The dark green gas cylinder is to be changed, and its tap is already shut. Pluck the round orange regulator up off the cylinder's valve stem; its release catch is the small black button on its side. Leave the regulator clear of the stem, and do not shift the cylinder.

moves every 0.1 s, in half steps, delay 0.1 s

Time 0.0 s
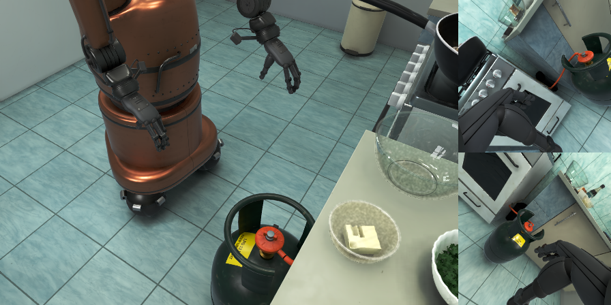C544 R457648411499600500577500436081t513490603i518589604m503590605r489590602e429526425 L538633452500600499423500564080t513510603i518411604m503411605r489410602e497521500

hold
R500504500 L500504500
R500518500e500520500 L500518500e500518500
R500534500e499534502 L500534500e499534502
R499538502e499538502 L499538502e499540502
R500528500e499528502 L500528500e497530501
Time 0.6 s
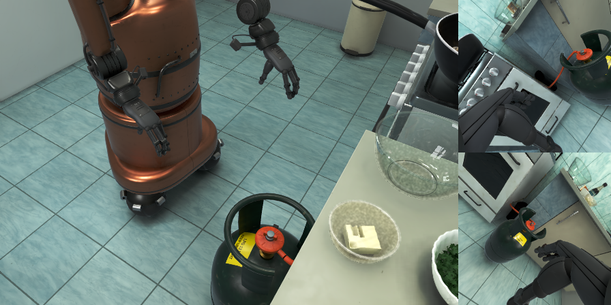C544 R457654411499600500577500436081t513490603i518589604m503590605r489590602e429532425 L538639452500600500423500564080t513510603i518411604m503411605r489410602e497527500

hold
hold
hold
R499502502
hold
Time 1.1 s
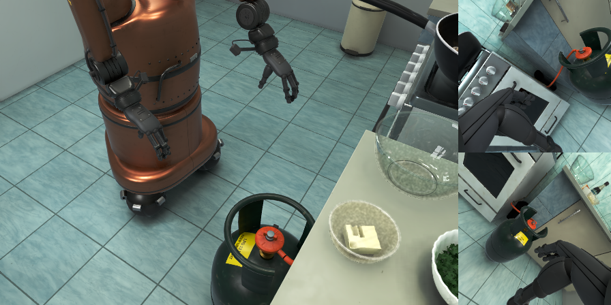C544 R457656411499600500577500436081t513490603i518589604m503590605r489590602e429533425 L538641452500600499423500564080t513510603i518411604m503411605r489410602e496529500

hold
Rt500498499i500503498m500501499
Rt500491496i500510495m500507497r500504498
Rt498485491i500517490m500514492r500511494
Rt500482487i500518487m500517489r500516490
Rt500487490i500513490m500513490r500516488
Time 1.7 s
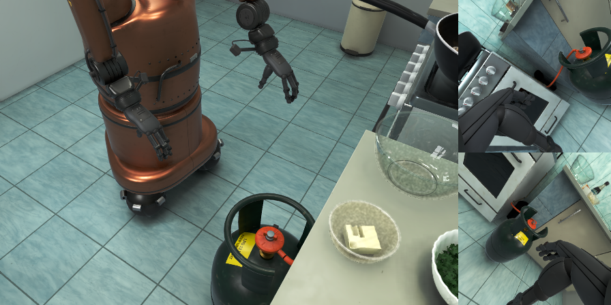C544 R457656411499600500577500436081t512479598i518601598m503599601r489596599e429534425 L538641452500600499423500564080t513510603i518411604m503411605r489410602e497529500

Rt501492493m500509492
Rr500507494
hold
R503500499t500502502i500495504m500496504r500497503
R525500489490490502500t500504503i500496502m500499500r500495504
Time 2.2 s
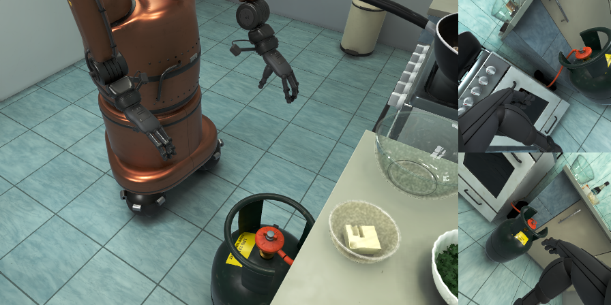C544 R457656411499600500577500436081t513469590i518610590m503610591r489611588e429534425 L538641452500600499423500564080t513510603i518411604m503411605r489410602e497529500

R550502476482480507500t500514509i499490506m500495502
R565504467476474509500t500503503i500498502m500498502
R567504466474474508500t500510506i500492505m500495503
R565504467474474508500t500494496i500502499m500499502
R566504468474474508500t500501500i500498501m500499501
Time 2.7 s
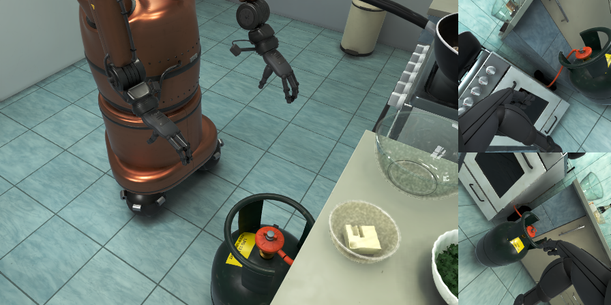C544 R471657403495598481588496453081t513478597i518601596m503605595r489606592e443537429 L538641452500600499423500564080t513510603i518411604m503411605r489410602e496529500

R565506467475474507500t500495497i500504497m500501500
R565506467475472507500m500501500
R565506467474472508500
R565506465474474508500
R565508467474474508500
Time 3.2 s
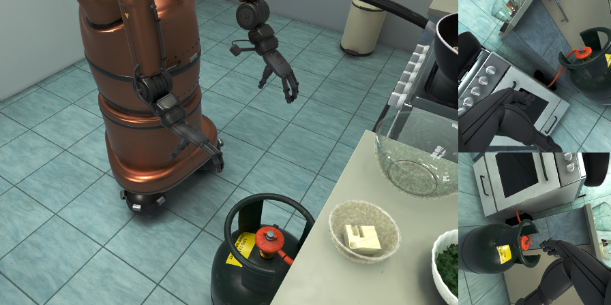C544 R488658393495591458597495478081t513474594i518604594m503605595r489606592e455544433 L538641452500600499423500564080t513510603i518411604m503411605r489410602e496529500

R563510466476474509500
R563512466477474507500
R563512466475474507500
R563514466474474508500
R561516466474474508500
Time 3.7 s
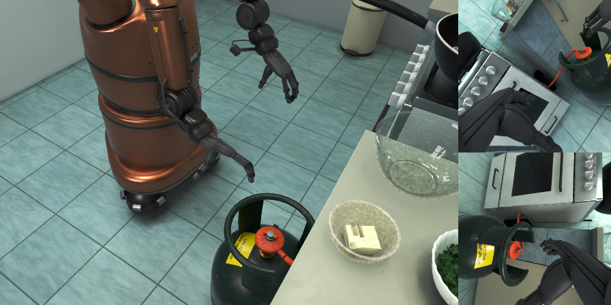C544 R506661384501579438600501503081t513474594i518604594m503606595r489606592e464555437 L538641452500600499423500564080t513510603i518411604m503411605r489410602e497529500

R559522465475474507500
R555528465475474507500
R546534470480478506500
R534536478487486505500
R516524488493494501500
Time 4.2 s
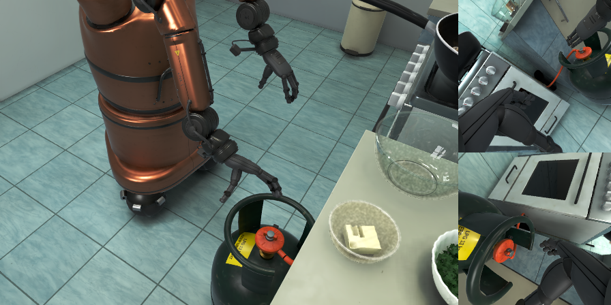C544 R521668374512565425596510524081t513474594i518604594m503606595r489606592e467572438 L538641452500600499423500564080t513510603i518411604m503411605r489410602e497529500

R506508496
hold
hold
R509526495499498502500
R517552490499494502500
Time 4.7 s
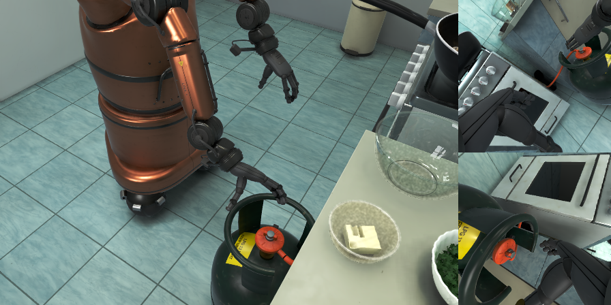C544 R522670373513564424596511525081t513474594i518604594m503606595r489606592e467574438 L538641452500600499423500564080t513510603i518411604m503411605r489410602e497529500

R520566489499494502500
R520562489497496501500
R514554493497496501500
R503544493499496502500
R496532494
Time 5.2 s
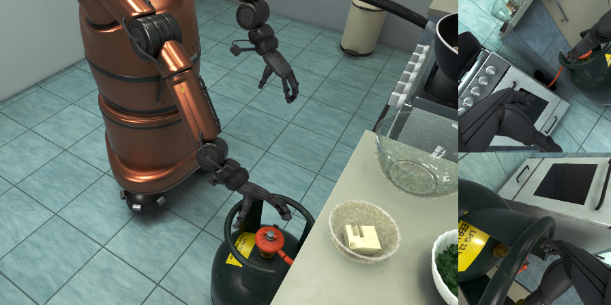C544 R527687371515563424595514530081t513474594i518604594m503606595r489606592e460602439 L538641452500600499423500564080t513510603i518411604m503411605r489410602e497529500

R495522496497498501500
R498510499
hold
hold
R497506501501508503500t500498498i500502499m500502498r500502499
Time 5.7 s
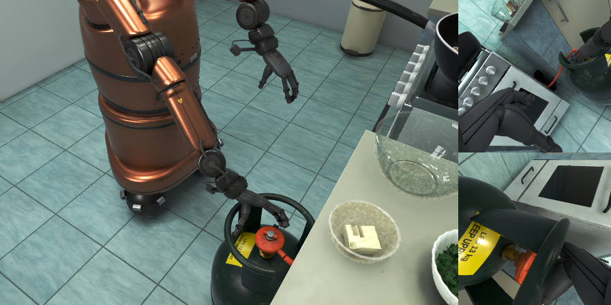C544 R527691370516562423594515531081t513474594i518605594m503606595r489606592e457608441 L538641452500600499423500564080t513510603i518411604m503411605r489410602e497529500

R494512504502514505500
R496514505502514505500i500502499
R496512505500512504500r500501499
R497508503501508503500
hold
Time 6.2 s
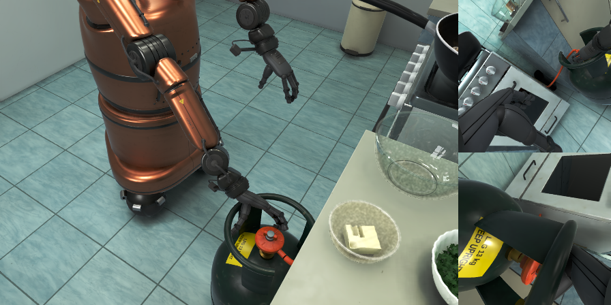C544 R525694371506564423596517522081t513472592i518607592m503607593r489608591e457611443 L538641452500600499423500564080t513510603i518411604m503411605r489410602e497529500

hold
R498502499496496500500
R496502498494490499500t501503503i500499501m500495504r500495504
R496502498t501505504
Rm500495504r500495504
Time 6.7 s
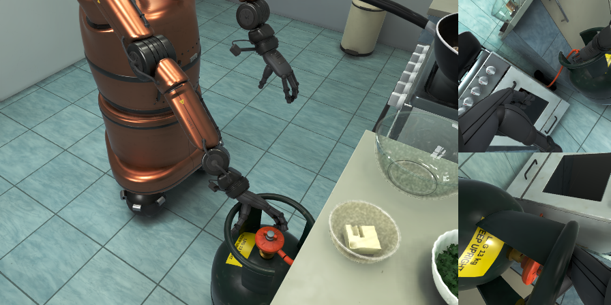C544 R525693371507562422595518524081t512473593i518607592m503606595r489606592e457611443 L538641452500600499423500564080t513510603i518411604m503411605r489410602e497529500

Rt500503502m500495504r500494504
Rm500495504r500494504
Rm500499500r500494504
Rt500498498i500497502m500498500r500498501
Rt500501500i500495503m500497500 L500500500
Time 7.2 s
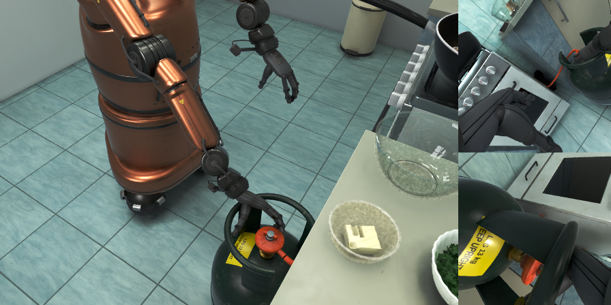C544 R525693371508562422595518524081t512477596i518607593m503602599r489598598e457611443 L538641452500600499423500564080t513510603i518411604m503411605r489410602e497529500

Rt500505503i500493504m500496502
Rm500496501
Rt500505503i500494504m500496502
Rt501504502i499493504m500495502r500499501
Rt501504501m500494502r500498502
Rt501504502i499493504m500493503r500497502
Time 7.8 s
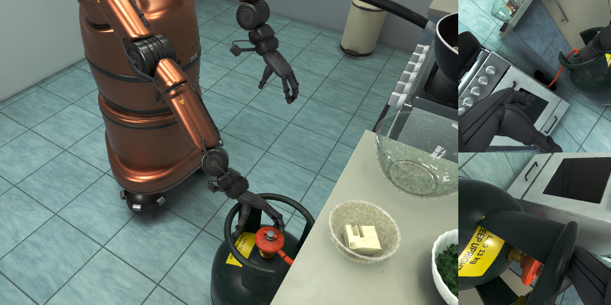C544 R525694371508563422595518525081t512485600i519603596m503600599r489597599e457611443 L539641452500600499423500564080t513510603i518411604m503411605r489410602e497529500

Rt501503501
Ri499494503
hold
hold
Rt501500500
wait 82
R496500500506504501500t501499500
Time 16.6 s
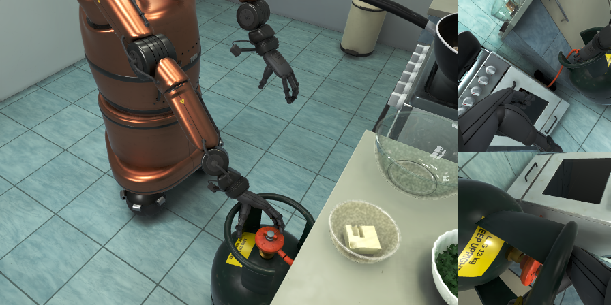C544 R526693371508563423595519525081t512488601i519601597m503600600r489595599e457611443 L539641452500600499423500564080t513510603i518411604m503411605r489410602e497529500

R499494502512506503500t502497500i498501500m500499500r500495503e502494496
R500494500508506501500t501505503r500488503
R498496495503504499500r500488502
Rt500507503i498499500r500487501
Rt500507502r501486501
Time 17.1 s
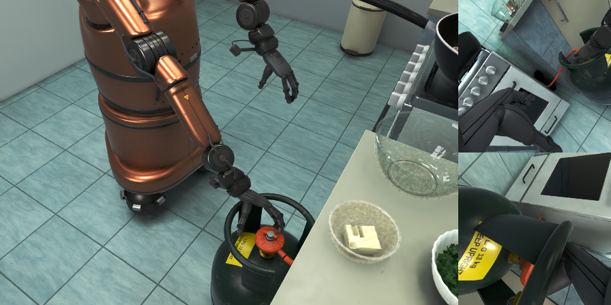C544 R526693372505568426596518523081t513492604i519603596m503599600r488589601e458609442 L538641452500600499423500564080t513510603i518411604m503411605r489410602e497529500

Rr501484501
Rt500505500r501484501
Rt500502500r501486501
Ri499498501r501494500
Rt500499500r501500500
hold
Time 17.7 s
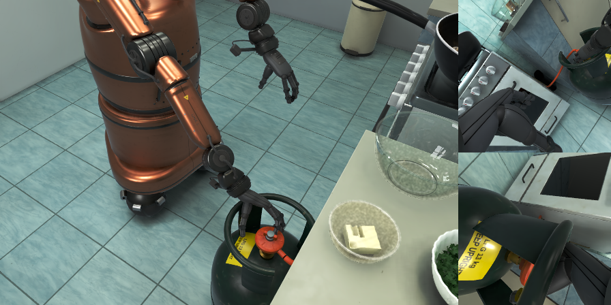C544 R526693372505567426596518523081t513497605i519604595m503599600r489575602e458609442 L538641452500600499423500564080t513510603i518411604m503411605r489410602e497529500

Rt500501500
Rt500493499i499496502r501521497
Rt500499500i499494503m500497501
Rt500505500i499492504m500495501
Rt500509501i499491504
Rt500510502i499487507m500491504r500501500
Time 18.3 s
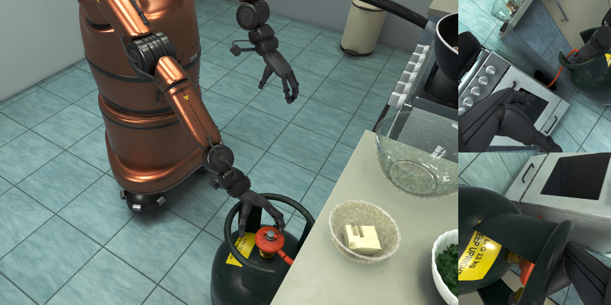C544 R526693372505567426596518523081t513498605i519602596m503599600r490594599e458610442 L539641452500600499423500564080t513510603i518411604m503411605r489410602e497529500

Rt500509503i499487507m500490505
hold
R493500495
Rr500499500
Ri499491503
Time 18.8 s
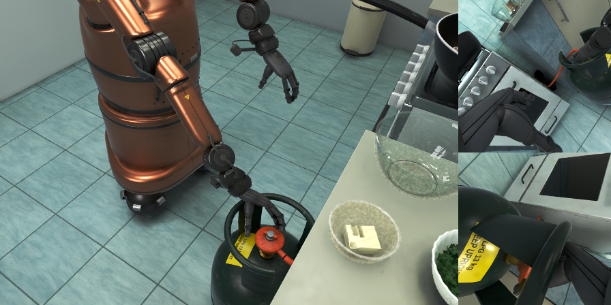C544 R527693372506568426596518524075t513508607i518597600m503595603r489594600e458610443 L539641452500600499423500564080t513510603i518411604m503411605r489410602e497529500

hold
hold
Rr500501500
hold
hold
Rr500499500
hold
hold
Rr500501500
hold
hold
Rr500499500
hold
hold
Rr500501500
hold
hold
Rr500499500
hold
hold
Rr500501500
hold
hold
Rr500499500
hold
hold
Rr500501500
hold
hold
Rr500499500
hold
hold
hold
Rr500501500
hold
hold
hold
Rr500499500
hold
hold
Rr500501500
hold
hold
Rr500499500
hold
hold
Rr500501500
hold
hold
Rr500499500
hold
hold
hold
Rr500501500
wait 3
Rr500499500
hold
hold
Rr500501500
hold
hold
Rr500499500
Rt500503500i498492503
R491502492503504499500i498491503m501492502e493510501
R491502492503506497500t500498500i498494503m501494502r500501500e492516503
R490502493503506499500t500501500i498492503m501493502r500501500e493512501
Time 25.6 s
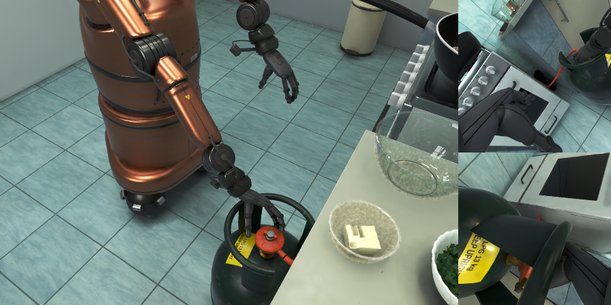C544 R526693372506569428596516523072t513511607i519595601m503595603r489593600e457611443 L538641452500600499423500564080t513510603i518411604m503411605r489410602e497529500

Rm501492502e496504500
Rt500503500r500499500
hold
hold
hold
Rr500501500
hold
hold
Rr500499500
hold
hold
Rr500501500
hold
hold
Rr500499500
hold
hold
hold
Rr500501500
hold
hold
hold
Rr500499500
hold
hold
Rr500501500
hold
hold
Rr500499500
hold
hold
Rr500501500
hold
hold
Rr500499500
hold
hold
hold
Rr500501500
hold
hold
hold
Rr500499500
hold
hold
Rr500501500
hold
hold
Rr500499500
hold
hold
Rr500501500
hold
hold
Rr500499500
hold
hold
hold
Rr500501500
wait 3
Rt501511499i498487503m500489502r500498501
Rt501519498i498483504m500486502r500497501
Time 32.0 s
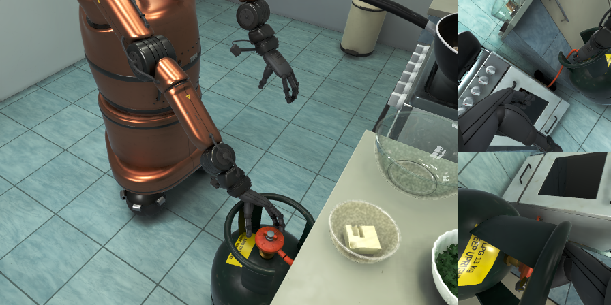C544 R526693373506569428596516523070t513512607i520594601m503596603r489594600e457612443 L538641452500600499423500564080t513510603i518411604m503411605r489410602e497529500

Rt501519497i498483504r500497501
R491500492t501522492i497465502m501468500r500497501
Rt502522487m501468500
Rm502468500r500491502
Rt500514493i497484500m502479501r500494502
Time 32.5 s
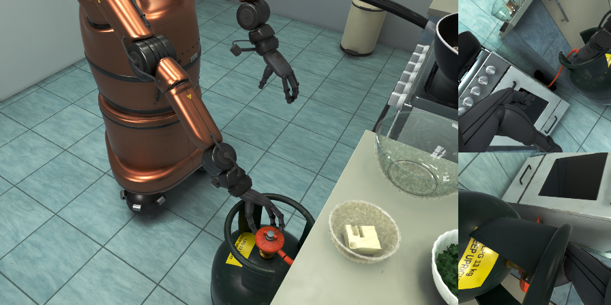C544 R527694373506569428596516523038t516530603i520569605m501591603r489589601e457612444 L539641452500600499423500564080t513510603i518411604m503411605r489410602e497529500

Rt499504500i500506500m501493501r500499500
Rt499497503i501513499m500501500r500504499
Rt498494502i500514498m500503498r500505499
Rt498491502i499513499m500503498r500506498
Rt498467499i497520495m501510491r501513492
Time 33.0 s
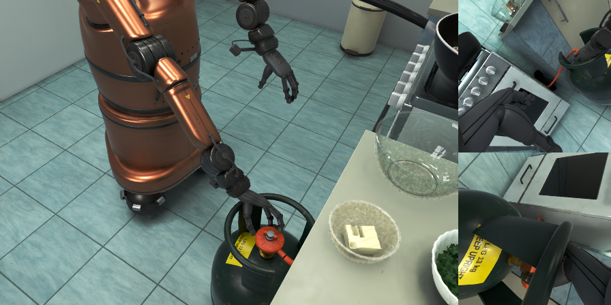C544 R525694372505569428596516523052t515525605i524581605m502599600r489595600e456612443 L538641452500600499423501564080t513510603i518411604m503411605r489410602e497529500

R497496492t498458497i495520494m502512489r501513491 L500500500
R502496495t498459493i493518493m502513487r501511492 L502500501
R507496499499502497500t500466488i492521488m501507495r500508493
R512492499494504493500t501470481i491529477m500501500r500505495e499514508
R513492499491508492500t505476479i490531473e500514511
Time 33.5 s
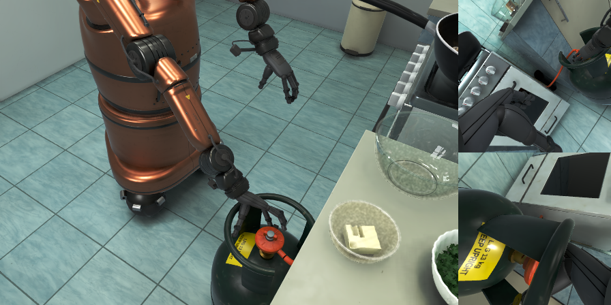C544 R524694371503569428596518521081t512474596i526595602m503613589r490610589e457611443 L538641452500600499423500564080t513510603i518411604m503411605r489410602e497529500

Rt502484483i486526474m500498502e498514510
Rt503488487i479519477
R510498498495502491500t498496496i487504490r500498502
R500504496t497504504i501492507r500495505
Rt497506506i503491511r500493506
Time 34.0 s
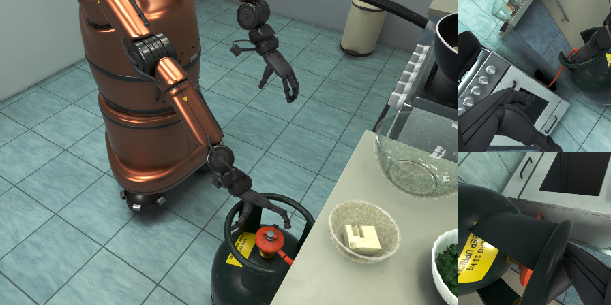C544 R526693372503567425597516518081t514469589i513617580m502610591r490609589e457612444 L539641452500600499423500564080t513510603i518411604m503411605r489410602e497529500

Rt499507506i504489513m501497503r500494505 L499498502
Ri503489510m501494505
Rm500493506
hold
Ri501498502
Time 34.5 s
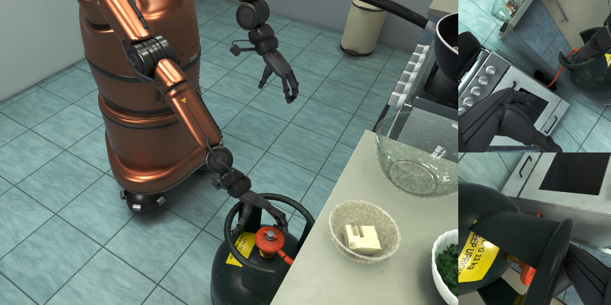C544 R526693371504566425597515518081t513476595i517604595m503605596r490603594e457613444 L538641452500600499423500564080t513510603i518411604m503411605r489410602e497529500

hold
hold
Rt500502501i500499500m500496503r500496503 L500500500
R498500499t500505504i500499500m500495504r500495504
Rt500508506i500500499m500495504r500495504e497506503
R496500498t500509506m500498501r500494503 L500498500
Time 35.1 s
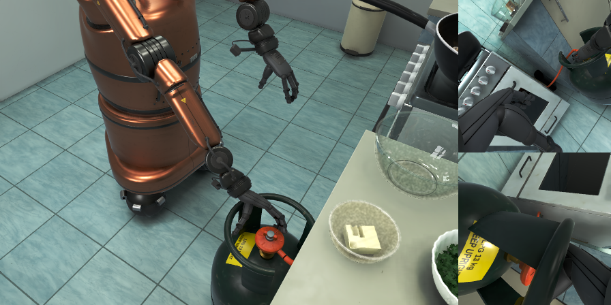C544 R526693371504566425597515518081t513479597i518604595m503601600r490600597e457613444 L538641452500600499423500564080t513510603i518411604m503411605r489410602e497529500

Rt500507504i500501500m500499500r500493504
Rt500510503i500501499r500494503
R497498497t500512504i500498502m500494502r500501500
Rt500520505i500492504m500491503
Rt501528503i499488506m500488503
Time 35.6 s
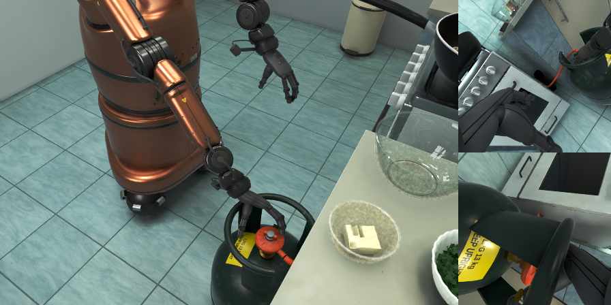C544 R526693371504566425597515519081t513496605i518604595m503601600r490595600e456613444 L538641452500600499423500564080t513510603i518411604m503411605r489410602e497529500

R497500497t501526501i499487505m500487503r500501499
R493500495t501520499i499489504
Rt500509499
R492500494499504502500t500505499i500492503
Rt500500501i500493503e494508504
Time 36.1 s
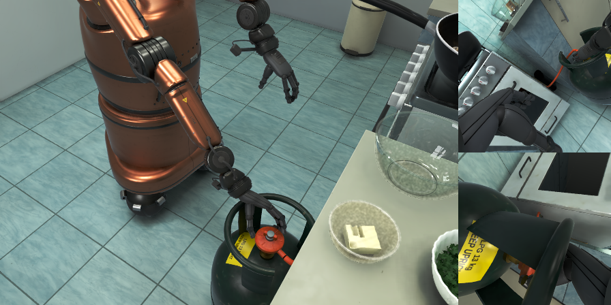C544 R527693371504566425597515518063t513523606i517598597m504598600r490596599e457613444 L539641452500600499423500564080t513510603i518411604m503411605r489410602e496529500

R490500493t500505500i500490504m500489503
hold
R488500493t501510498i500485506m500484505r500495503
Rt502522487i500467509m499466503r500483503
Rt502522487i500466509m499465503r500478503
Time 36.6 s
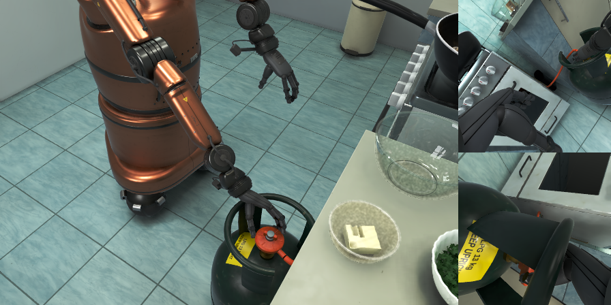C544 R527693371504566425597515518059t514525606i517596599m504597601r490591601e456614445 L539641452500600499423500564080t513510603i518411604m503411605r489410602e497529500

R487502490t501521488
Rm500470501
Rt500522491
Ri501472504
hold
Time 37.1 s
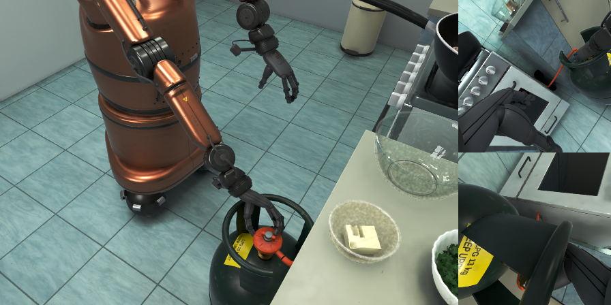C544 R527693372505566425597514519055t516522604i517589603m504590604r490574602e456614445 L538641452500600499423500564080t513510603i518411604m503411605r489410602e497529500

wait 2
R489502491499502502500
R492502494
R493502497501500503500
R495502498502498501500t500526490i500475504m499476500
R495502498
hold
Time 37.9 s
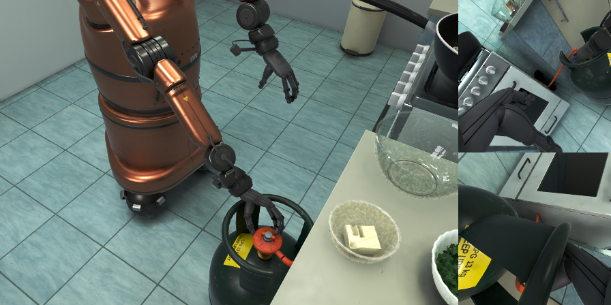C544 R527693372506567426597514520053t517521604i516586604m503587605r490574602e457614445 L538641452500600499423500564080t513510603i518411604m503411605r489410602e497529500

hold
hold
R494498493
R496496494
R499492493t497526490i502478502m501480499e505480489
R501486494e510466482
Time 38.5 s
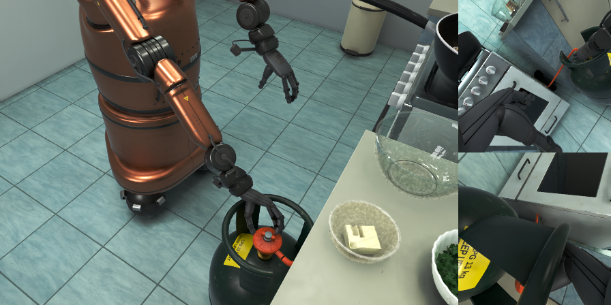C544 R528693372505567426597514520052t518521604i516586605m503586605r490574602e457613444 L539641452500600499423500564080t513510603i518411604m503411605r489410602e497529500

R502480495e513460481
R502476495
R501472494t494527489i500481502m500485499
R496478494t499519492i499478499m499484498r500495500
R495488496t498472508i500490499m499497501r500492500
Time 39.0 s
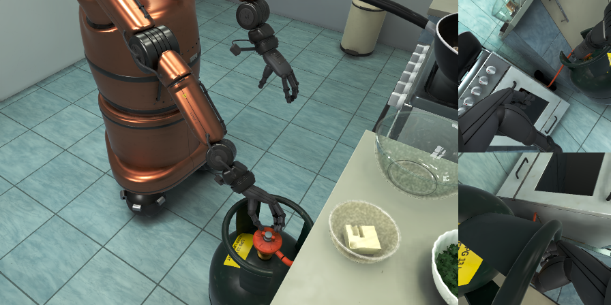C544 R528688372505567426597514520014t514544595i518573607m504568604r490574602e461602441 L538641452500600499423500564080t513510603i518411604m503411605r489410602e497529500

Ri500492498
Ri501501500
R502498501i500502500
Rt500496500
R500498500
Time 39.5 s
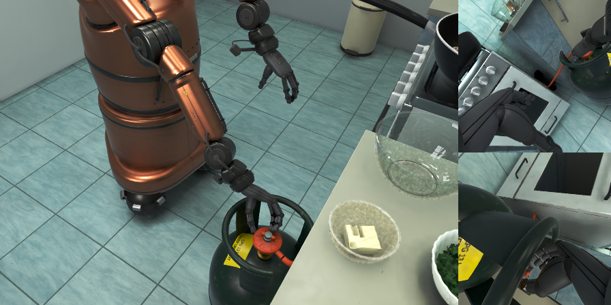C544 R528687371505567426597514520038t512514605i518565605m503565605r490566602e462601440 L538641452500600499423500564080t513510603i518411604m503411605r489410602e497529500

R500498500497498501500t500494500i500506500m500505500r500505500
R502494501490492507500
R504490502486486511500t500493500i500507500m500507500r500507500
R504486500484484512500t500492500i500507500m500508500r500507500
R503486497484482512500t500493500i500507500m500507500r500507500
